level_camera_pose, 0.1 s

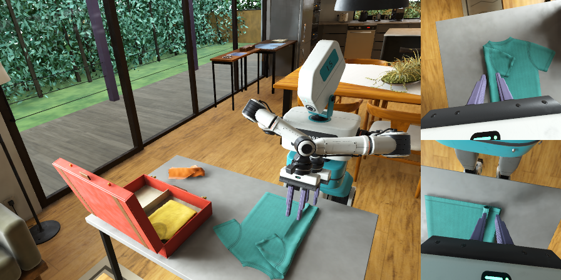R 389 834 1007, 0 100 0, 83 0 -56, 25. L 254 724 802, -14 97 -21, -83 0 56, 29. Base. Camera 1672, -3 45 89, 100 7 0
R597708502500600500583500444025 L563681451486597479417500556029 B500500500

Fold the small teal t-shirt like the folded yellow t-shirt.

R590704505500600500583500444034 L564681451
